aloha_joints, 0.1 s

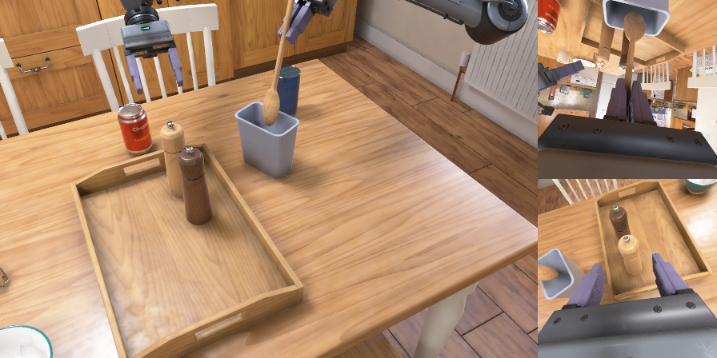R joints 88 58 -116 90 -11 9 -98, 642 -262 981, 57 55 -62, 69 -72 0, 72. L joints 39 19 -63 121 -23 -86 77, 476 -47 1050, 77 -22 -60, 27 96 0, 11. Torso joints 628. Base. Camera 1310 271 1444, -69 -30 -66, -39 92 -1
[0.673, 0.339, -1.107, 2.120, -0.396, -1.509, 1.352, 0.11, 1.531, 1.005, -2.017, 1.563, -0.196, 0.154, -1.711, 0.76, 0.628, 0.000, 0.000, 0.000]

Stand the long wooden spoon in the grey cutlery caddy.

[0.816, 0.406, -1.327, 2.051, -0.327, -1.409, 1.503, 0.00, 1.531, 1.005, -2.017, 1.562, -0.196, 0.155, -1.711, 0.76, 0.628, 0.000, 0.000, 0.000]
